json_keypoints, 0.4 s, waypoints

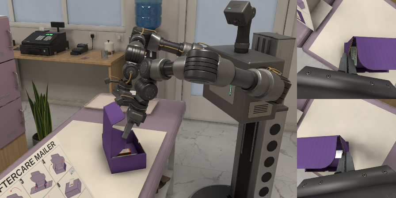R 613 -128 180, 39 6 -92, 16 -99 1, 2. L 615 101 179, 39 -7 -92, -20 -98 -1, 2. Base. Camera 852 1138 736, -29 -89 -36, -95 30 1
{"right": {"points": [565.3, -134.4, 289.8, 610.8, -116.6, 179.6, 614.4, -138.5, 179.8]}, "left": {"points": [568.6, 109.2, 288.9, 613.2, 90.4, 178.5, 617.6, 112.2, 178.8]}, "base": [0.0, 0.0, 0.000]}

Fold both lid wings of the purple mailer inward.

{"right": {"points": [542.2, -112.2, 275.4, 602.2, -102.8, 171.3, 600.7, -126.6, 171.0]}, "left": {"points": [545.0, 88.6, 274.8, 603.9, 77.2, 170.2, 603.3, 101.0, 170.0]}}
